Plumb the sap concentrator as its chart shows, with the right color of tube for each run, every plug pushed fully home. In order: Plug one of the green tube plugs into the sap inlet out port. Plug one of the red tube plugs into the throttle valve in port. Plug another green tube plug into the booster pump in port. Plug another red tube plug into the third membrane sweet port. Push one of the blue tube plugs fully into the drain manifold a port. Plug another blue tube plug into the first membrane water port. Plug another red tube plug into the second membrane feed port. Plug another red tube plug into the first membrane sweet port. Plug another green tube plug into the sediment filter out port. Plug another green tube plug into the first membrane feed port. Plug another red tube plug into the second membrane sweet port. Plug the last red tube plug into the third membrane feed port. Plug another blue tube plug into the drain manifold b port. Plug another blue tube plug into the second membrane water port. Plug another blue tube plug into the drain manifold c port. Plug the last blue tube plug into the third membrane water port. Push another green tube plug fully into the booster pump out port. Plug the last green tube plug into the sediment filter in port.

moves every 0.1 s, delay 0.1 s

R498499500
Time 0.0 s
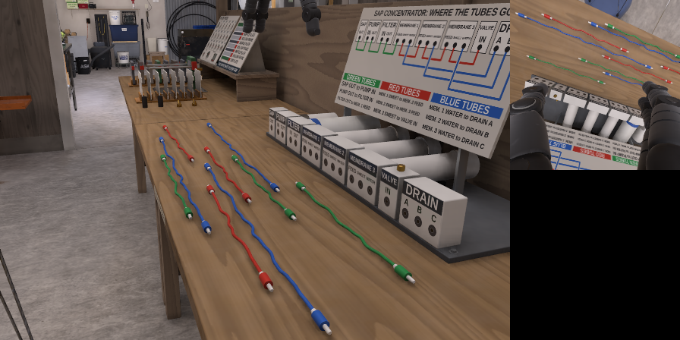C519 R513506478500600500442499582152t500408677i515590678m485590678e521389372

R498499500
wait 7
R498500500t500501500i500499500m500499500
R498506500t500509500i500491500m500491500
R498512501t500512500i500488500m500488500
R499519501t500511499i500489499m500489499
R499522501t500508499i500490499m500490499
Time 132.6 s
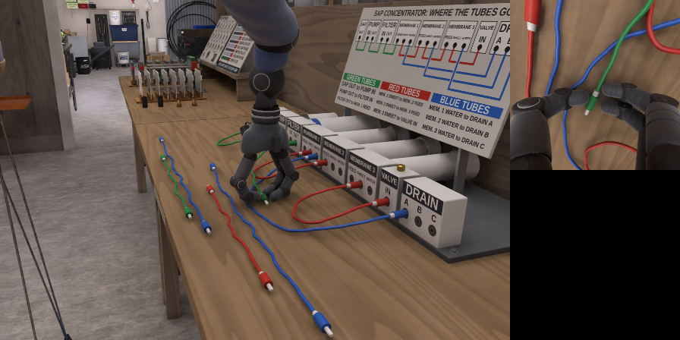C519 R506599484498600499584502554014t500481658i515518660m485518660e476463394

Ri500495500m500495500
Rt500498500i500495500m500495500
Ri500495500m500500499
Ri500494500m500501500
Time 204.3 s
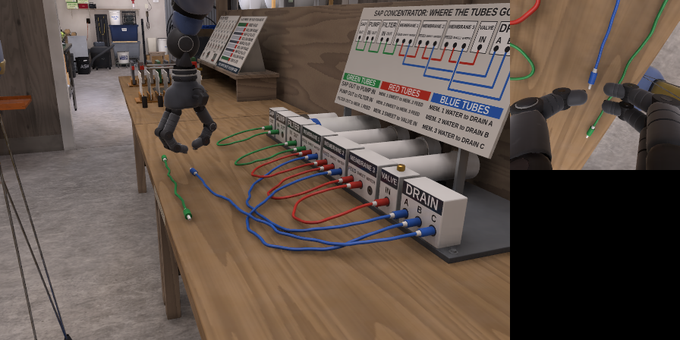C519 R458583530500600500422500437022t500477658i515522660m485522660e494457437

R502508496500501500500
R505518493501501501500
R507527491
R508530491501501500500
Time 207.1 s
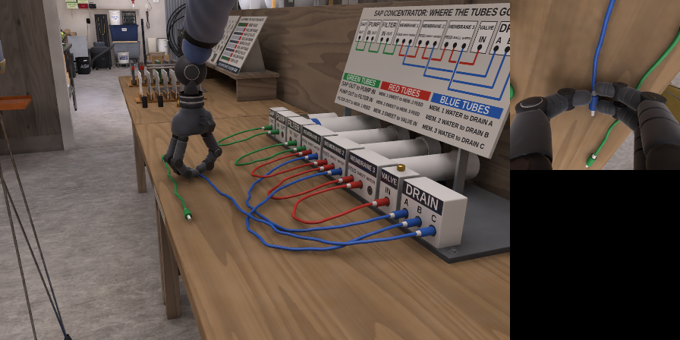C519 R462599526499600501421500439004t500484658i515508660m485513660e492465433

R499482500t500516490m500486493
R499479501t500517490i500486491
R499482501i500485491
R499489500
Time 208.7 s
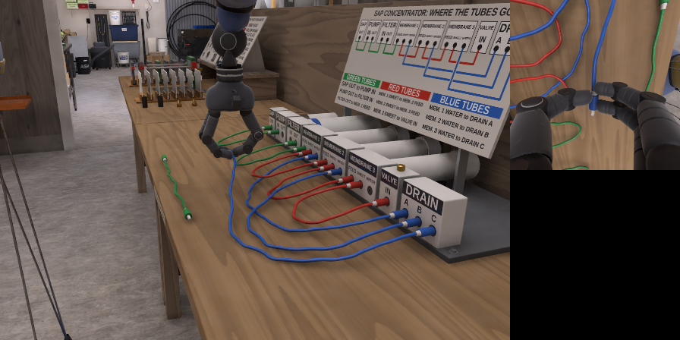C519 R491581505499600501400499492004t500484659i515507661m485513660e483454405

R539499471499527499500
R539499471500526499500
R539498471500526499500
R540498471500526500500
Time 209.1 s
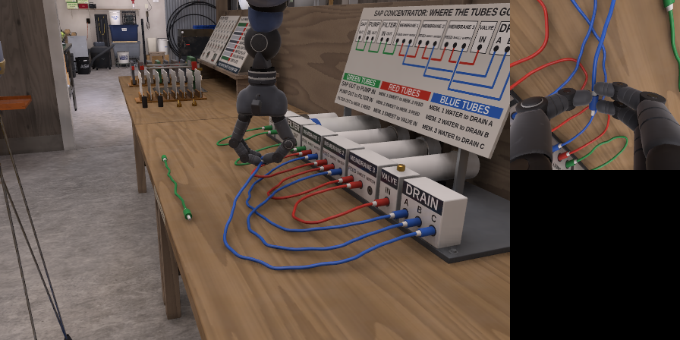C519 R509581492499600501406499533004t500484659i515507661m485513660e478454396

R539499472500526500500e494499490
R539500472500526501500
R540500472501526502500
R540501471503526502500
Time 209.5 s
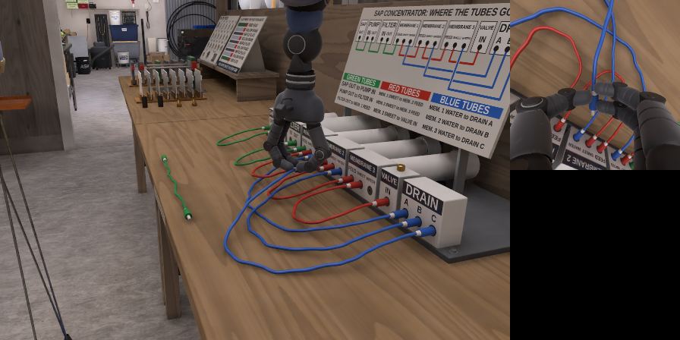C519 R527581479496600502427496568004t500484659i515507661m485513660e475455392

R541502473504525502500
R538510479506524502500
R533518487507523502500
R523518495505518502500e505509508
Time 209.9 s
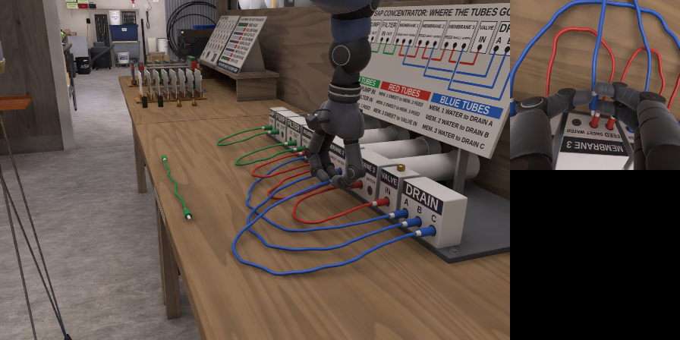C519 R545586470494599513457486589004t500484659i515507661m485513660e475458391

R512515501504511500500e504506506
R504507503502505499500
hold
hold
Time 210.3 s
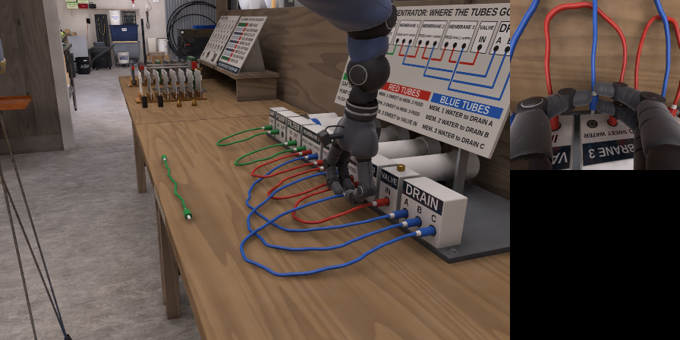C519 R548591470495598517467482593004t500484659i515507661m485513660e475459393

hold
R504498503
R509498504
R509498504500500499500
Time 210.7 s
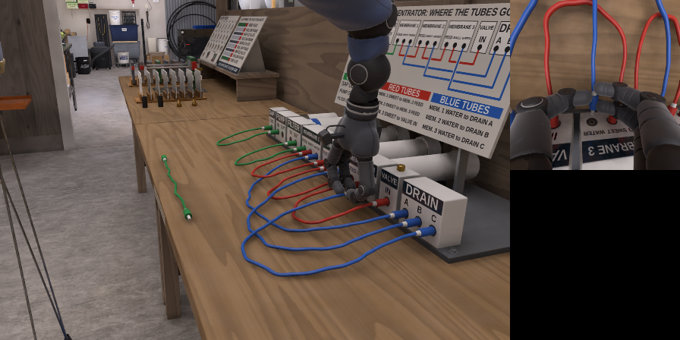C519 R551591471495598517467482593004t500484659i515507661m485513660e476460394

R506498503
R505497502
R506498503
R508498504500499499500
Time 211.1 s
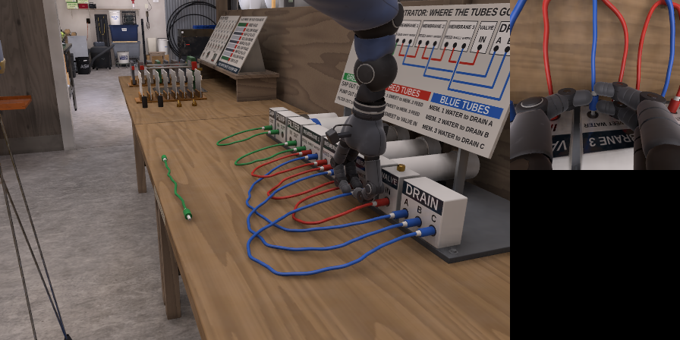C519 R554590472496598517467483593003t500484659i515507661m485513660e478460396

R509498504
R509498504501499499500
R511497505501499499500
R510498504
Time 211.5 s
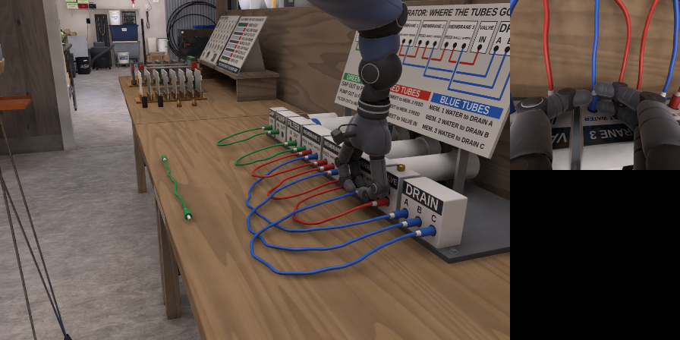C519 R556590472496598517465482592004t500484659i515508661m485513660e479460398

hold
R505498503
R502498502
R499499501
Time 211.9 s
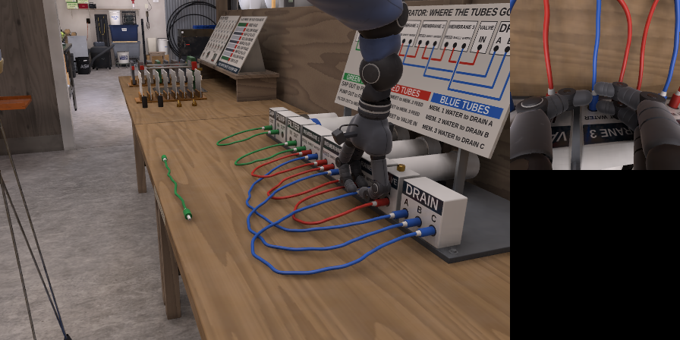C519 R556590472497598518465482592003t500484659i515508661m485513660e479461398

R497499500
hold
hold
R498497500500500500500
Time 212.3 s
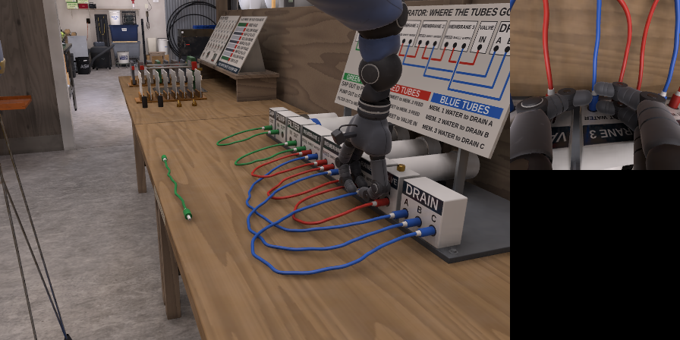C519 R556590472497598518465482592003t500484659i515508661m485513660e478460397

hold
Rt500517489m500485492
hold
R498498501t500516490i500486491m500486493
R498499501t500509494i500495494m500493495
R497499501500499500500t500498498i500508498m500504499
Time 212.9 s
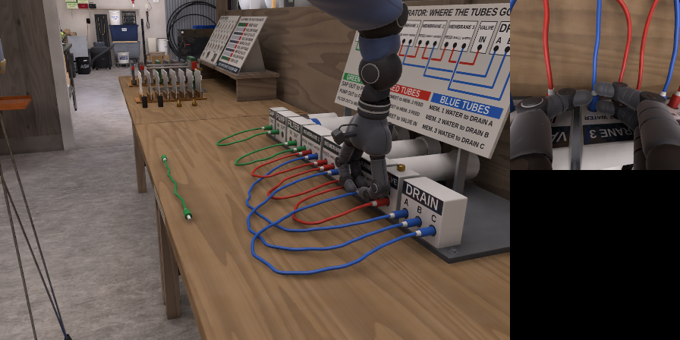C519 R556590472497598518465482592004t500484659i515508661m485513660e478460397

Rt500493500i500512499m500509500
R498499501500499500500t500492501i500513500m500509501
Rt500492502
R497495499i500504501
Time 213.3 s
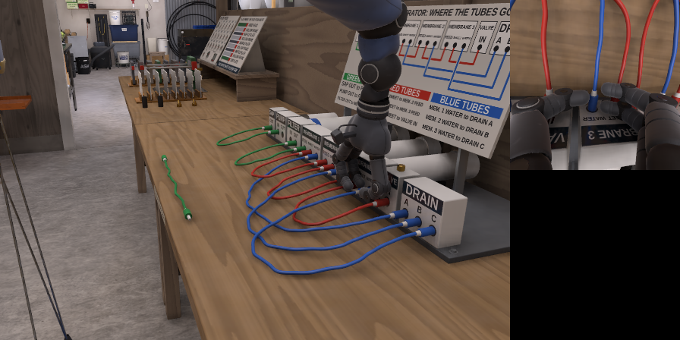C519 R556590473497598518464482592019t500479658i515521660m485520660e478460397

R494487495499500500500t500495501m500503501
R488477493497497499500i500499500m500501500
R480470494493490498500t500499500
R471470499490484497500t500502500m500499500
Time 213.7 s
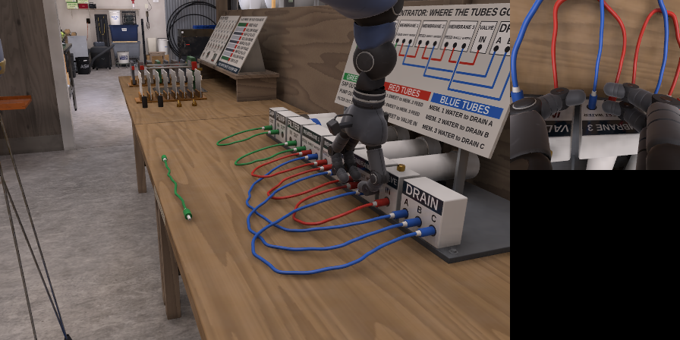C519 R551582470498599512457488590025t500474659i515522660m485522660e476457393

R461474510490480497500
R455481521491479497500t500502500e503490504
R454490530495480499500e506495508
R453496537498481500500e508499510
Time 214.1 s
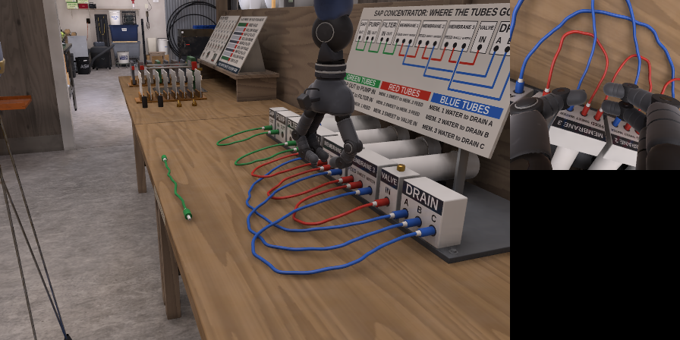C519 R533574478501600501432500574023t500476659i515521660m485521660e475453392

R452499539499481501500e508501514
R452499539500481501500e510500514
R452499539500482501500e511501517
R452499539500482501500e511502521
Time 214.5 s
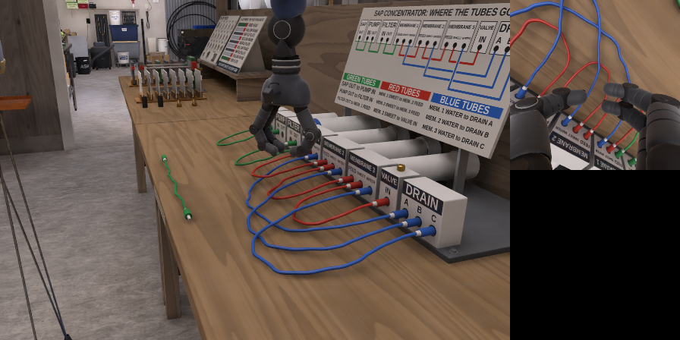C519 R513574494501600500414501552023t500476659i515521660m485521660e479452399

R452500539500482501500e513502523
R453500539501482501500e514502525
R453501539501482501500e515503529
R453502538500482501500e515504534
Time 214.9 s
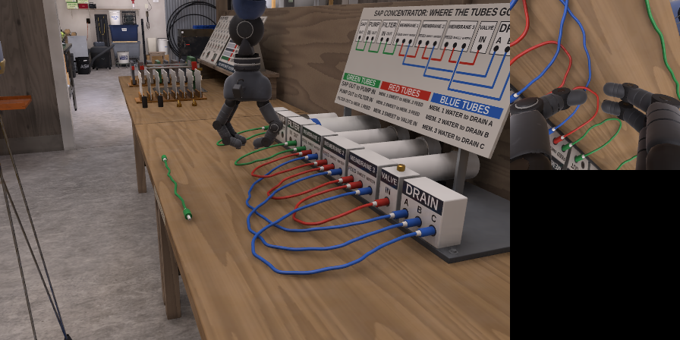C519 R492575512501600500403501526023t500476659i515521660m485521660e485453411

R453503538500483501500e515504537
R453503538500483501500e515503540
R452504538500482500500
R453504538500482500500
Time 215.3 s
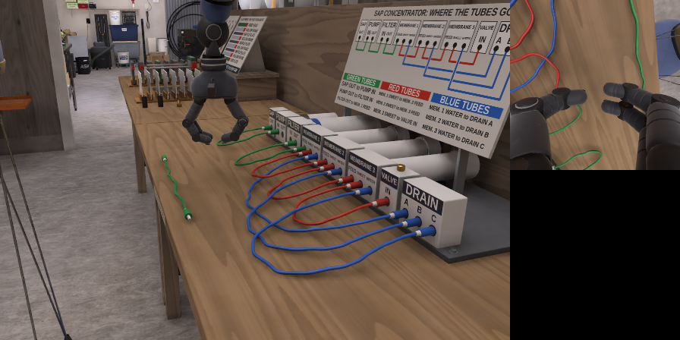C519 R471577529501600500400501499023t500476659i515521660m485521660e493454431

R453505538500482501500
R453506538501482501500e509507551
R453506539501482500500
R454506538500483500500e505503561
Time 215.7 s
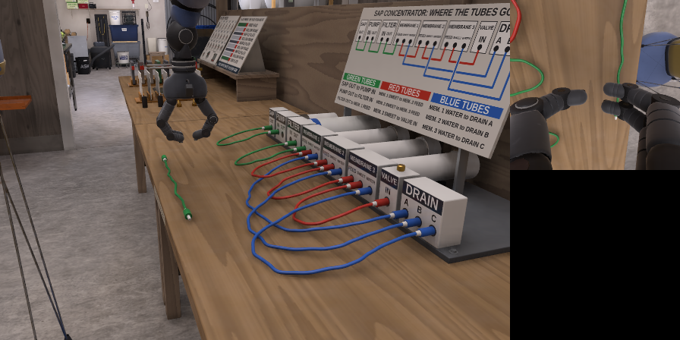C519 R451580546501600500404501471023t500476659i515521660m485521660e497457457

R456506536500484501500e502493562
R462504531500485501500e499493554
R472503521500489500500e498501536
R483501512501494500500
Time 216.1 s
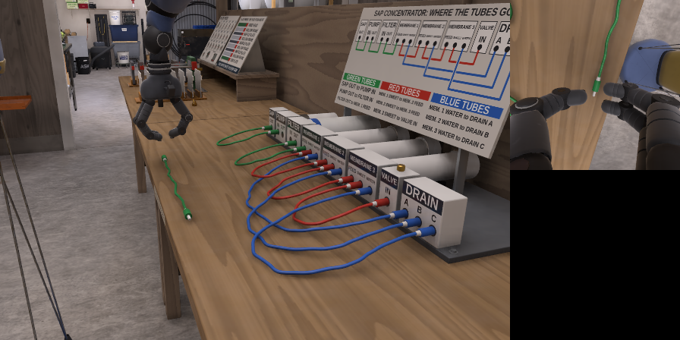C519 R435583559501600499413500451023t500476659i515521660m485521660e497456483

R492499505
hold
hold
hold
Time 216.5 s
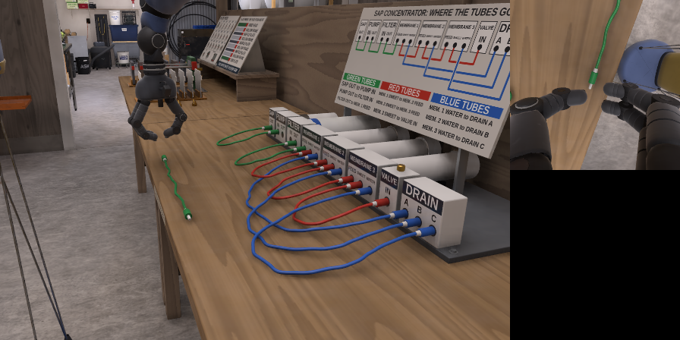C519 R433583560500600500414501450023t500476659i515521660m485521660e497456484

R501509497
R504519492500501500500
R506528489500502500500
R506532489
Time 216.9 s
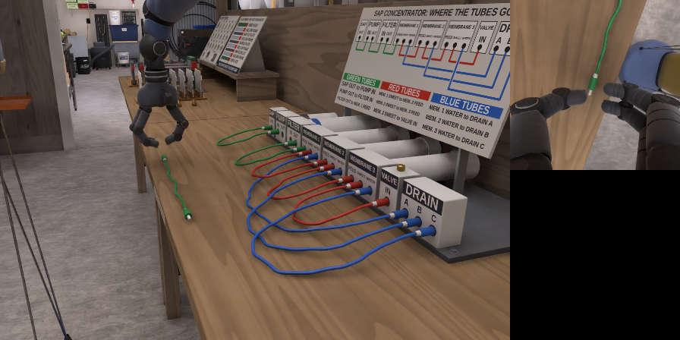C519 R435591557500600500413500451023t500476659i515521660m485521660e497462481

R502526493500501500500e499518491
R499515498e499509497
R499505501
hold
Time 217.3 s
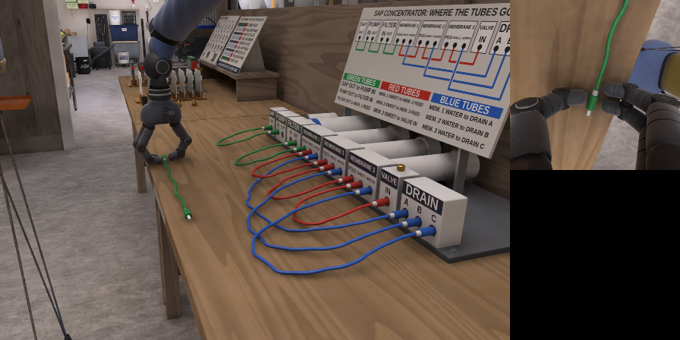C519 R436599556500600500412500452022t500477659i515521660m485521660e496467479

hold
hold
Rt500501500
hold
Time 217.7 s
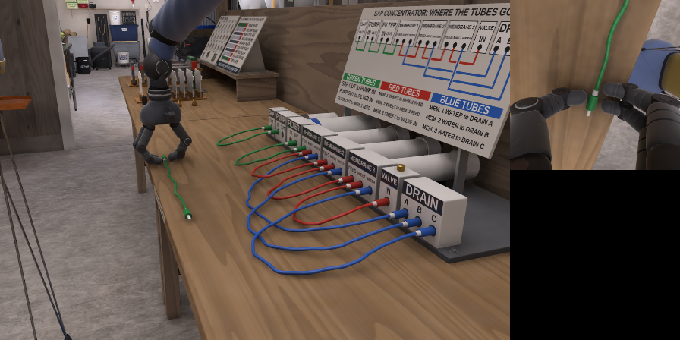C519 R436599556500600500412500452022t500477659i515521660m485521660e496467479

R498499500
Rt500500499
hold
R499499500
hold
hold
Rt500500501
R499498500
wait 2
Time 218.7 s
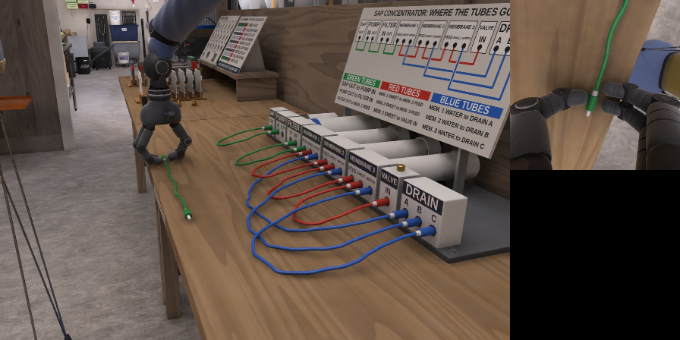C519 R436599555500600500412500452022t500477659i515521660m485521660e496467479

hold
Rt500505500i500495500m500495500
hold
Rt500505500i500495500m500495500
Rt500504500i500495500m500495500
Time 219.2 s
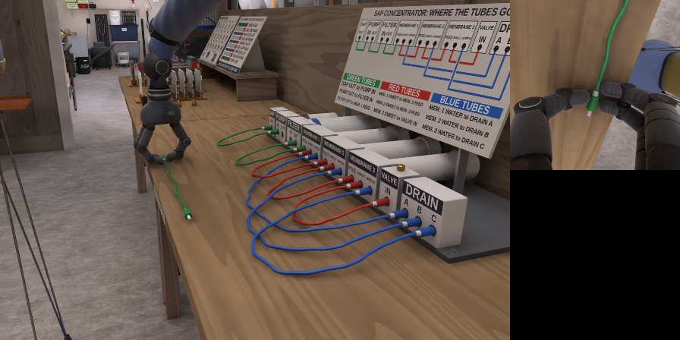C519 R436599555500600500412500452013t500482659i515517660m485517660e496467479

Rt500503500i500495500m500495500
Rt500498500i500495500m500495500
Rt500498499i500494499m500500499
Ri500494499m500501499
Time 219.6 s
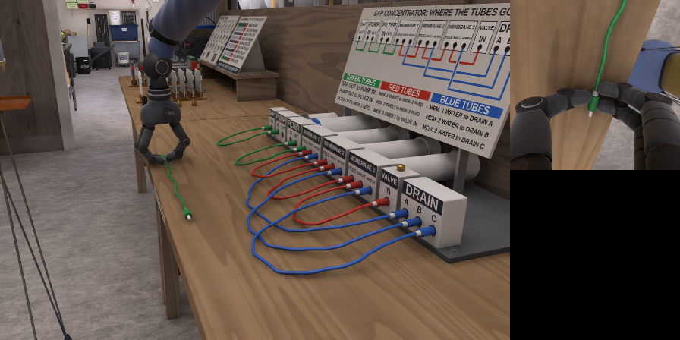C519 R436599555500600500412500452010t500481659i515512661m485513661e496467479

Ri500494499
Ri500494500
Ri500494499
Rt500505498i500497498m500497499
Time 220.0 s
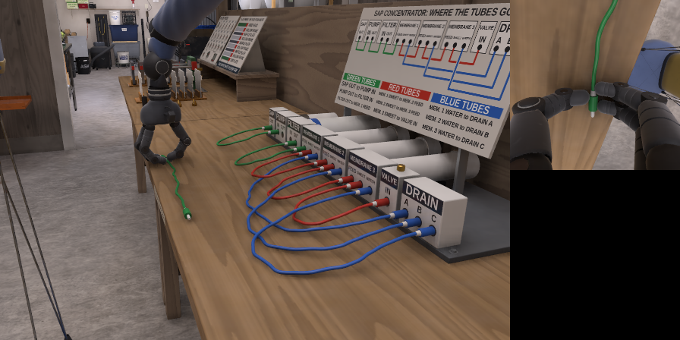C519 R436599555500600500412500452009t500480659i515508661m485515660e496467479

Rt500512494i500493494m500492496
Rt500517491i500488492m500487494
R499494500t500517490i500487491m500486493
R498485500t500516491
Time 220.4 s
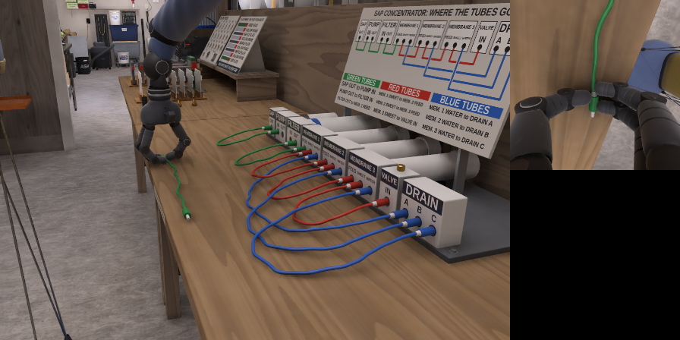C519 R436598555500600500412500452004t500484657i515508660m485513659e496467479

R498480501i500486491
R499480501
R499485500t500516491
hold
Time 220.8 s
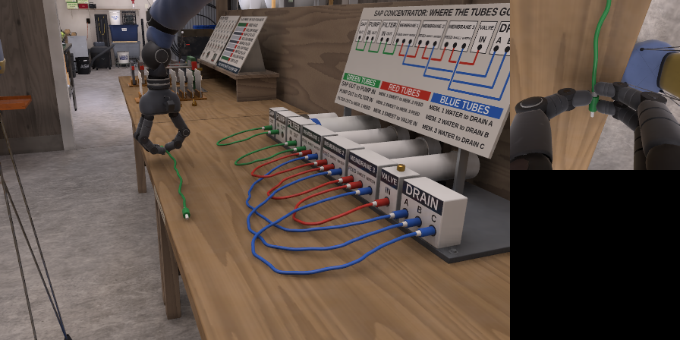C519 R436591555500600500412500452004t500484658i515508660m485513660e497462478

hold
hold
hold
hold
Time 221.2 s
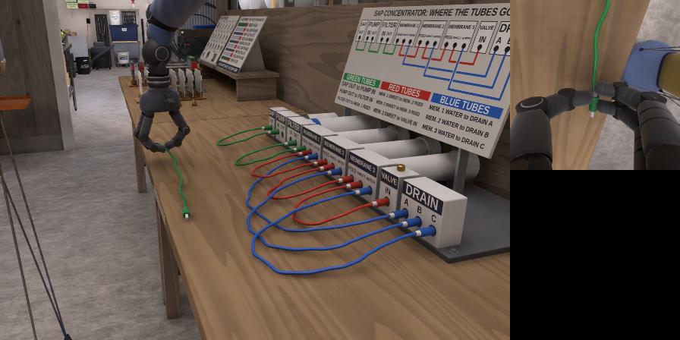C519 R436591555500600500412500452004t500485658i515508660m485513660e497462478

hold
hold
R505493504500503500500
R514486508500507500500
R525481512500513500500e501485490
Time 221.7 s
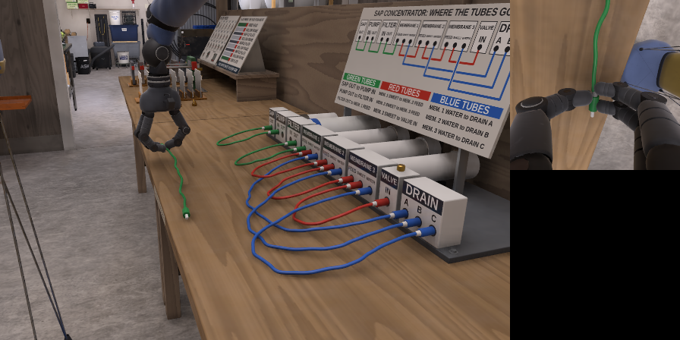C519 R438589557500600500411500455004t500485658i515508660m485513660e497460477

R533480516500519500500e500485492
R537483520500523500500
R537489520500526500500
R538494520500528499500
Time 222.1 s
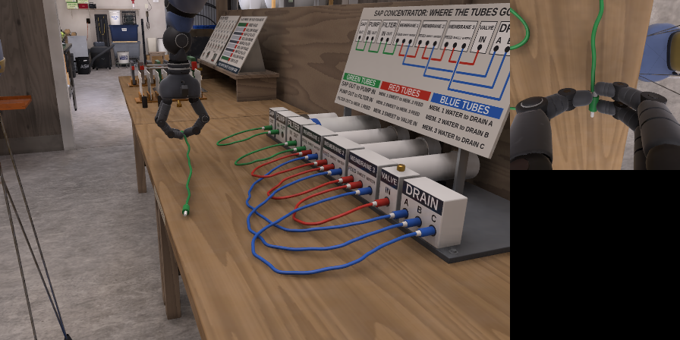C519 R453582564499600500401499484004t500485658i515508660m485513660e497455474

R538498519500528499500e500500502
R537499519500528499500e500501505
R537497519500528500500e499504504
R537497519500528500500e500505505
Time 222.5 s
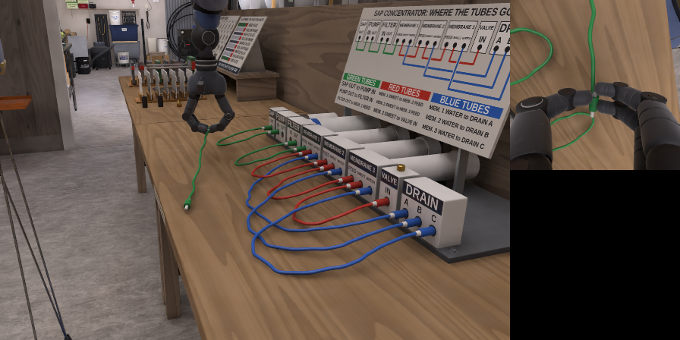C519 R471582572499600500404499527004t500485658i515508660m485513660e497455476

R538499519501528500500e499507505
R537501519502528502500e500512500
R538498520505527504500e500510496
R537503518507526505500e500516489
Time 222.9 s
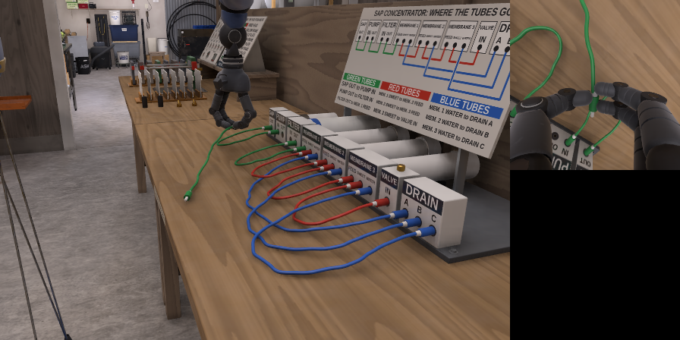C519 R488582581496600503424495565004t500485658i515508660m485513660e497459477

R537502519510525505500
R531514515512524506500
R527519511513521505500
R518519506511515503500
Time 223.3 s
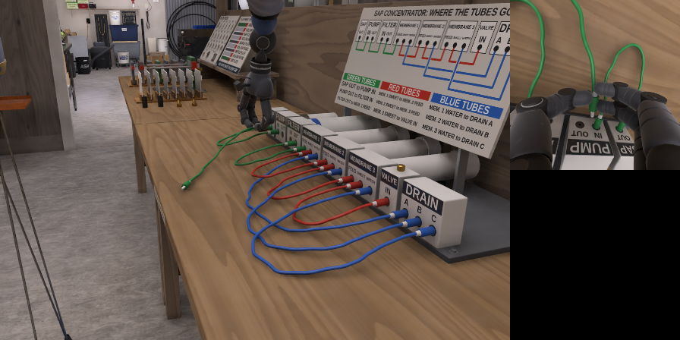C519 R504586589490598519455478587004t500485658i515508660m485513660e497469469

R510514503508510502500
R502507502
R499501501502501499500
hold
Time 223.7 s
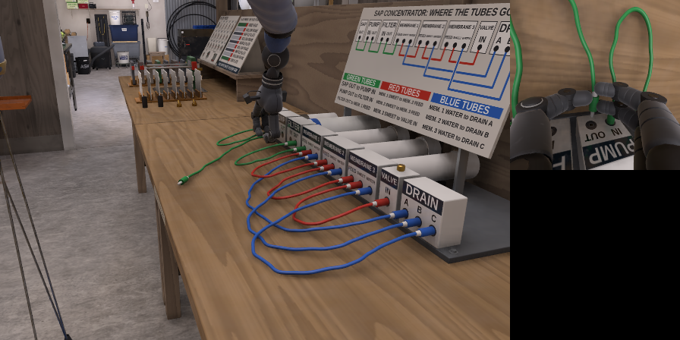C519 R508591590490595529467470589003t500485658i515508660m485513660e496474464

hold
hold
hold
hold
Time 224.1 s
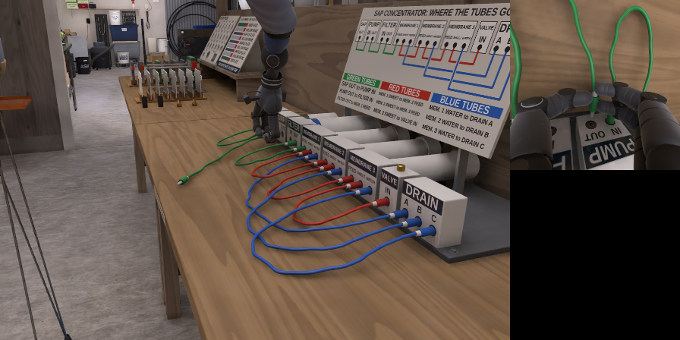C519 R508591590491595530467469589003t500485658i515508660m485513660e496474464

hold
hold
R504498502502497502500
R510498503503494504500
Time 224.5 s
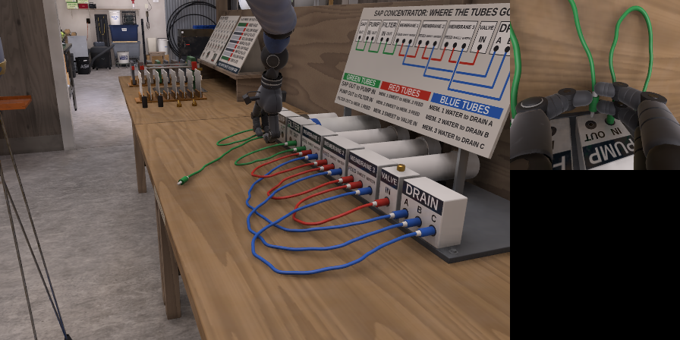C519 R508591590490595530466469589003t500485658i515508660m485513660e496474464

R511499502502495503500
R507499502
R505498502
R506498502e500496506
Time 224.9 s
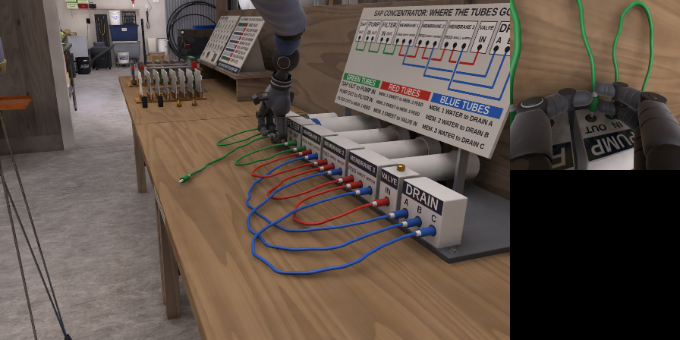C519 R512591592485594532462465586004t500485658i515508660m485513660e496474465

R510497503e501497510
R513497505
R517498506
R518497507
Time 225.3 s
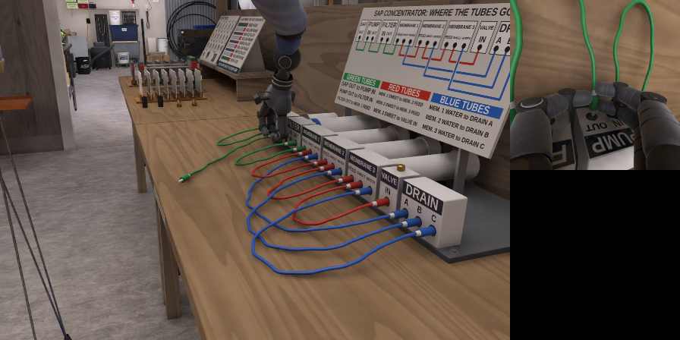C519 R514591592485594532462465586004t500484659i515509661m485513660e496474467

R515498506t500517489i500484490m500486492
hold
R513496503
R510496502
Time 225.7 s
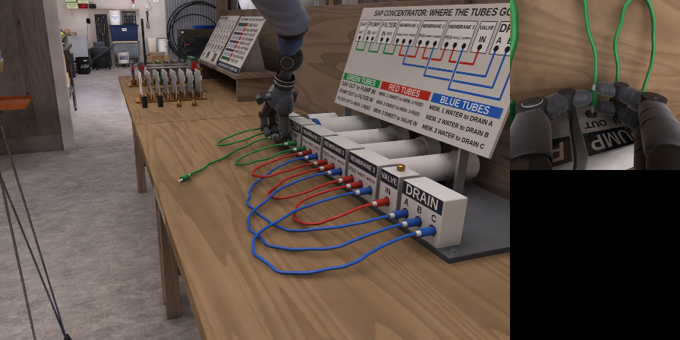C519 R514592592485594531462465586005t500484659i515510662m485513659e496474468

R507496501
R505497500
R504497501
hold
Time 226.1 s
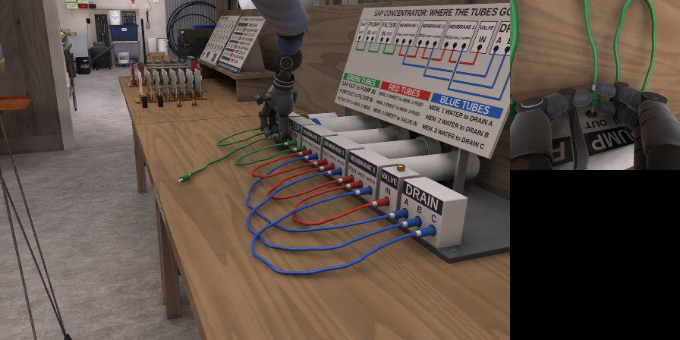C519 R514592592485594532462465586005t500484659i515510662m485513659e496474467

hold
hold
R499497499
R494497497
